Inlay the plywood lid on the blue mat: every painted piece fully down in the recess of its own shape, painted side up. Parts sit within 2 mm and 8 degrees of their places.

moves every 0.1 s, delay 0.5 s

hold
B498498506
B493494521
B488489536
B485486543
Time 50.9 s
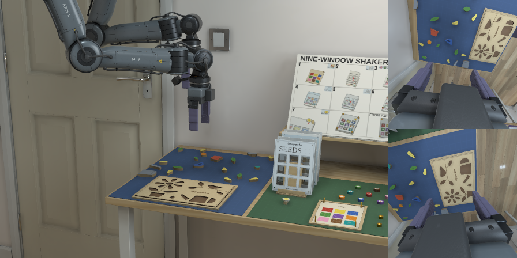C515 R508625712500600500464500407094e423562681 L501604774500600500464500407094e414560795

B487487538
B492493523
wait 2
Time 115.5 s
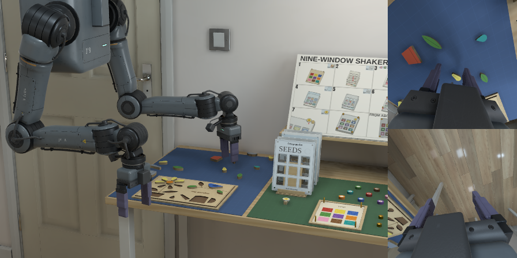C515 R461669644500600500445500416094e377622678 L538673777506600502549499413054e447624789

L515503524501495499500
L510502515500497500500
L506503508500498500500
L502504503
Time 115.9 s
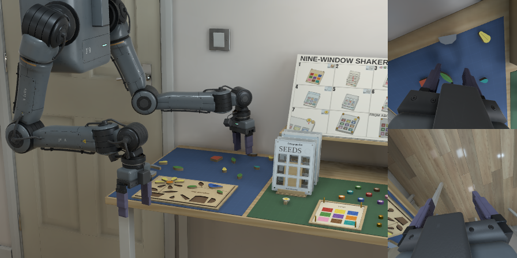C515 R461669644500600500445500416094e377622678 L552674800507600505563500423054e460620791

L500504501
hold
hold
L500500499
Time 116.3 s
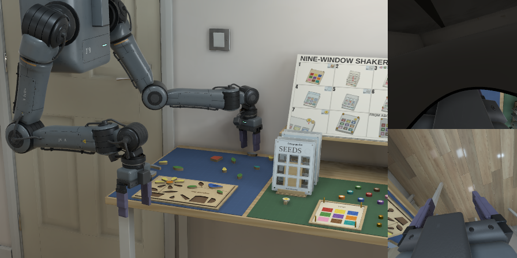C515 R461669644500600500445500416094e377622678 L560675811507600507570500428054e467616793

hold
hold
L500504500500501500500
L500508500500502500500
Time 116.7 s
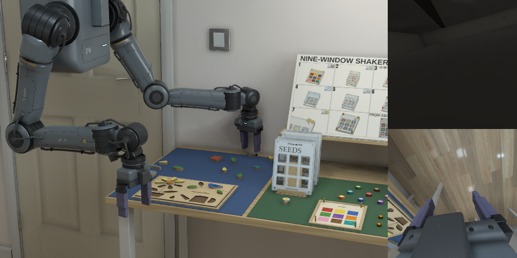C515 R461669644500600500445500416094e377622678 L560676812507599507570500429054e468616793

L500509500
L500508501
L501507501
L500506501
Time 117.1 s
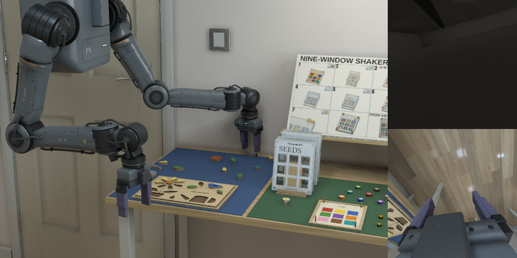C515 R461669644500600500445500416094e377622678 L560676812507599507570500429054e468616793

L500504501
L500502500500500500460
L500501500500500500460
L500500500500500500460
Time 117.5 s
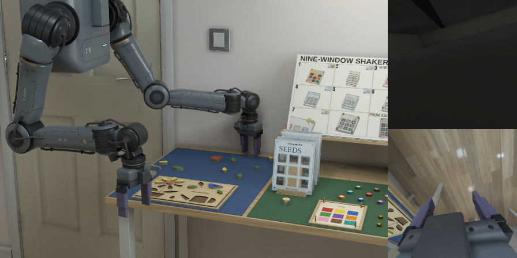C515 R461669644500600500445500416094e377622678 L560681812507600507569500428054e469615792

hold
L500500500500500500460
L500500500500500500490
L500499500500500500490
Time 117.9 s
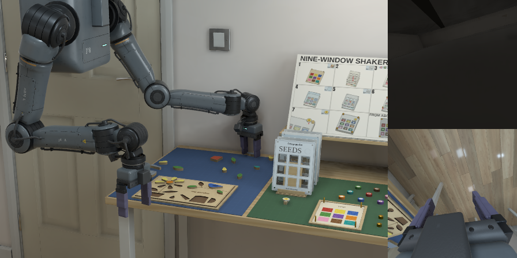C515 R461669644500600500445500416094e377622678 L560682812507599507569500428054e469615792

L499494499500500500490
L499488499
L498488496
L497492493
L496496489
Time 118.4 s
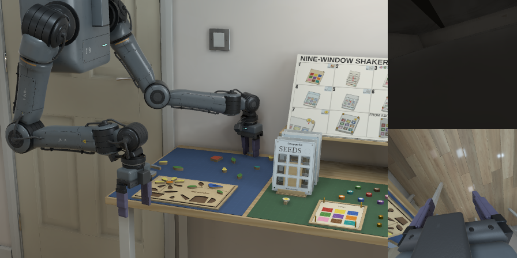C515 R461669644500600500445500416094e377622678 L560682812507599507569500428041e469615792

L495499487
L496503488
L497506491
L499508495
